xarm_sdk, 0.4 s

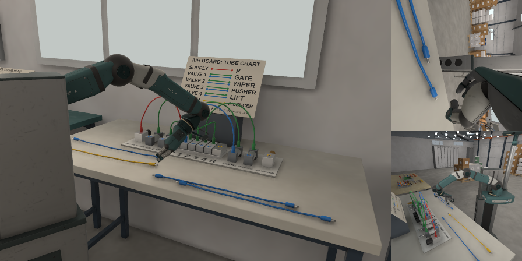R 62 -473 73, 49 38 -78, -61 79 0, 10, tips 18 30 106, 18 64 108, 7 44 74. Base. Camera -840 44 502, 76 -58 -29, -59 -80 4
arm.set_servo_cartesian([61.9, -472.8, 73.0, 179.9, 38.7, -142.3])
arm.set_gripper_position(84)
arm.move_thumb(17.5, 29.5, 106.3)
arm.move_index(17.6, 64.5, 107.6)
arm.move_middle(6.6, 43.6, 73.6)
base.move(0.0, 0.0, 0.0)

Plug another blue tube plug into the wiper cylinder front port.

arm.set_servo_cartesian([61.0, -472.8, 61.8, 179.9, 38.8, -142.4])
arm.set_gripper_position(83)
arm.move_thumb(17.4, 29.3, 106.2)
arm.move_index(17.5, 64.3, 107.6)
arm.move_middle(6.6, 43.7, 73.7)
base.move(0.6, 0.0, -0.1)
